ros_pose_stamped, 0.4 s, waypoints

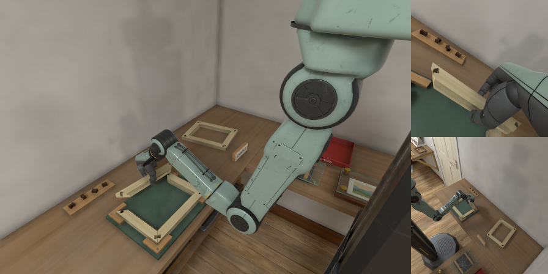R 613 75 77, -1 -1 -100, 100 -1 -1, 19, tips 19 30 149, 20 81 150, 8 54 76, -13 52 67. Base. Camera -26 414 720, 57 -62 -54, -73 -68 1
pose: {position: {x: 0.6130, y: 0.0750, z: 0.0773}, orientation: {x: 0.712, y: 0.702, z: -0.006, w: 0.002}}
gripper: {position: 0.0187}
thumb: {thumb_x: 0.0195, thumb_y: 0.0298, thumb_z: 0.1487}
index: {index_x: 0.0203, index_y: 0.0813, index_z: 0.1500}
middle: {middle_x: 0.0081, middle_y: 0.0538, middle_z: 0.0763}
ring: {ring_x: -0.0135, ring_y: 0.0515, ring_z: 0.0675}
base: {forward: 0.0000, left: 0.0000, turn_left: 0.000}

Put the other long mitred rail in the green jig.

pose: {position: {x: 0.6000, y: 0.1027, z: 0.0620}, orientation: {x: 0.656, y: 0.755, z: -0.005, w: -0.004}}
gripper: {position: 0.0036}
thumb: {thumb_x: 0.0206, thumb_y: 0.0445, thumb_z: 0.1456}
index: {index_x: 0.0221, index_y: 0.0669, index_z: 0.1461}
middle: {middle_x: 0.0081, middle_y: 0.0538, middle_z: 0.0762}
ring: {ring_x: -0.0134, ring_y: 0.0507, ring_z: 0.0680}
